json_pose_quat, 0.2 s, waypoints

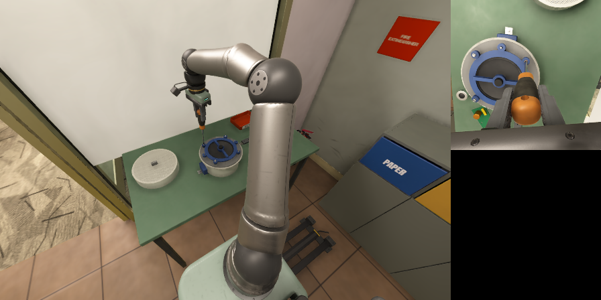R 579 -101 295, 0 0 -100, 98 21 0, 31. Base. Camera 1 109 723, 59 -34 -73, -50 -86 0
{"arm": {"position": [0.579, -0.101, 0.295], "rotation": [0.000, 0.627, 0.779, 0.000], "gripper": 0.031}, "base": [0.000, 0.000, 0.000]}

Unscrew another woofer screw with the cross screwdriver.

{"arm": {"position": [0.580, -0.100, 0.293], "rotation": [0.001, 0.411, 0.911, -0.001], "gripper": 0.021}}
